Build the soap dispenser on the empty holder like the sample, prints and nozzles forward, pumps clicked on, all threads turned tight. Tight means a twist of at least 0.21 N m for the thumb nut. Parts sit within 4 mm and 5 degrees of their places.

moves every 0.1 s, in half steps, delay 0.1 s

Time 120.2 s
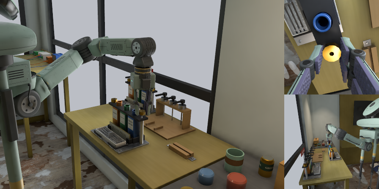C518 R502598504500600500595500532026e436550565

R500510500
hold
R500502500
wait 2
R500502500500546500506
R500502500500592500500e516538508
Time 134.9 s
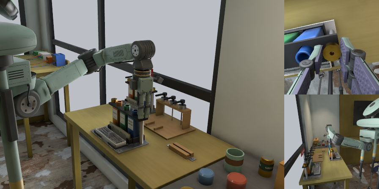C518 R502600504500600500531500405026e442562567

R501502498500616500500e501498498
R501500498500618500500
R501500498500618500500e499492497
R501500498500618500500
R499500497500616500500e498496499
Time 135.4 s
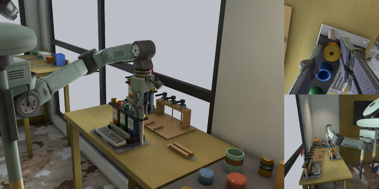C518 R502600504500600500434500425026e442562567

R499500497500608500500e499492497
R499500497500568500500
R499500497500528500500
hold
hold
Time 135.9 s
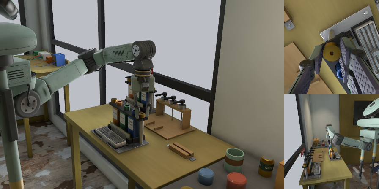C518 R502600504500600500401500488026e442562567

R499500497500454500510
R499500497500406500505
R498500499500382500500
R499500502500384500500
R501500503500384500500e485468495
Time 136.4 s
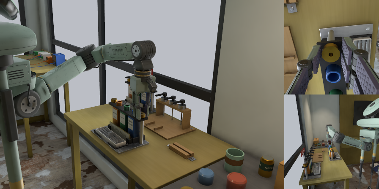C518 R502600504500600500427500432031e439555566

R500500500500384500500e494488498
R500500500500386500500e501506503
R500500500500384500500e501504503
R500500500500382500500e496494499
R501498498501382498500e498496499
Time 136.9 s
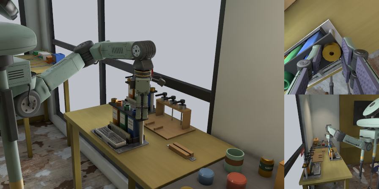C518 R502600504500600500511500401031e438554566

R500500500500386500500e504508501
R500500500500386500500e502504501
R500500500500384500500e496494499
R500500500500386500500e498496499
R500500500500386500500e494488498
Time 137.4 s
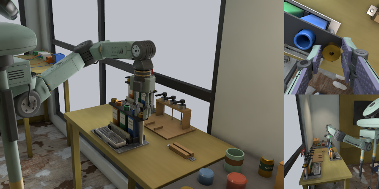C518 R502600504500600500592500461031e438553566

R500500500500398500492
R500500500500478500500
R500500500500560500500
R500500500500608500500
R500500500500616500500e520546509
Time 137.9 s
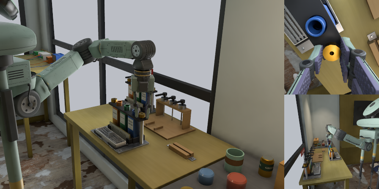C518 R502600504500600500600500501026e437552565

R500500500500616500496
R500500500500616500500
R500500500500616500500
R500500500500614500500e504508499
R501500498500614500500
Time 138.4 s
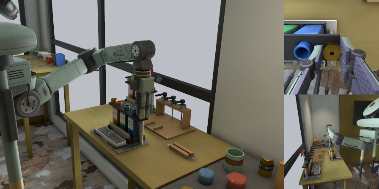C518 R502600504500600500550500413026e442563567

R501500498500618500500e498494499
R501500498500618500500
R501500498500614500500e498496499
R501500498500614500500e498496499
R501500498500616500500e500500500
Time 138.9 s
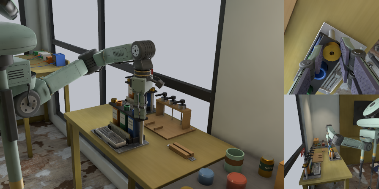C518 R502600504500600500451500413026e442563567

R501500498500616500500e501496498
R501500498500602500510
R499500497500524500505
R498500499500440500500
R499500502500394500500
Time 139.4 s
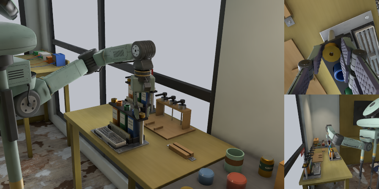C518 R502600504500600500404500473032e442562567

R500500500500386500500
R500500500500384500500
R500498500500382500500e489476496
R500498500500386500500e494490498
R502500501500384500500e500502500
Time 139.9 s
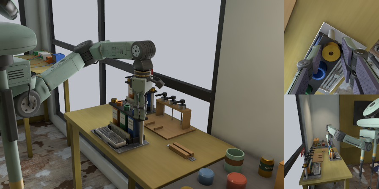C518 R502600504500600501470500405031e438554566

R500500500500384500500e500500500
R500500500500382500500e502502501
R500500500500382500500e497498501
R500500500500384500500e499502502
R500500500500384500500e497498501
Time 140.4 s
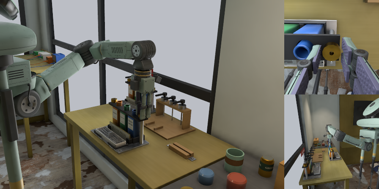C518 R502600504500600500568500427031e438553566

R500500500500384500500e499502502
R500500500500384500500e498498499
R500500500500400500492
R500500500500476500500
R500500500500560500500e510526508
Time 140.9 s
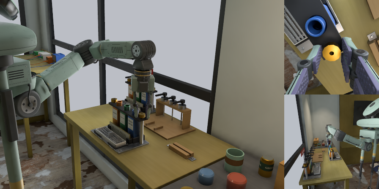C518 R502600504500600500598500518030e437552565

R500500500500606500500
R500500500500618500500
R500500500500616500496
R500500500500616500500
R500500500500614500500e506514500
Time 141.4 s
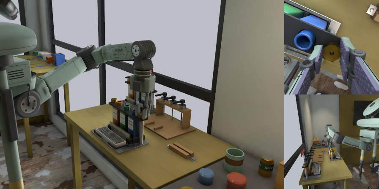C518 R502600504500600500581500441026e441560567

R501500498500616500500
R501500498500616500500e500500500
R500500500500616500500e500498500
R500500500500614500500e502502501
R500500500500616500500e498496499
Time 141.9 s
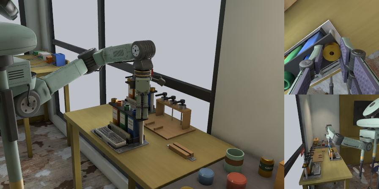C518 R502600504500600500491500400026e442562567

R501500498500618500500
R501500498500616500500e498496499
R501500498500618500500
R498500499500608500500e500500500
R500500500500570500500
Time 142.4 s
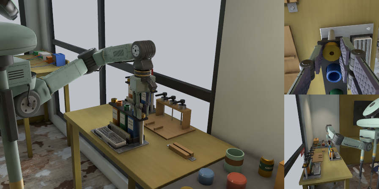C518 R502600504500600500409500458026e442563567

R498500499500528500500
hold
hold
R499500497500452500510
R499500497500406500505
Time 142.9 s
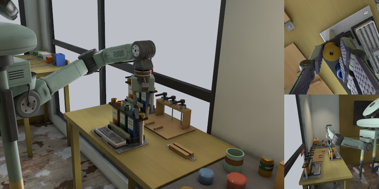C518 R502600504500600500401500489026e442563567

R500500500500384500500
R501500503500386500500
R499500502500382500500
R500498500500382500500e492484497
R500498500500384500500e500498500
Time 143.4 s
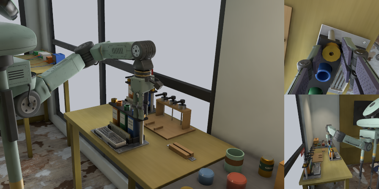C518 R502600504500600500451500413031e438554566

R500502500500386500500e504506501
R500500500500386500500e497498501
R500500500500384500500e502504501
R500500500500384500500e498498499
R500500500500384500500e500502500
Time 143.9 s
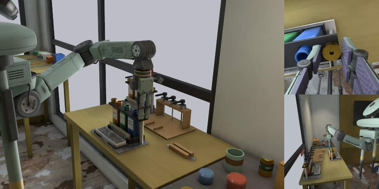C518 R502600504500600500551500414031e438554566

R500500500500386500500e497498501
R500500500500384500500e501504503
R500500500500382500500
R500500500500398500492e491478495
R500500500500476500500
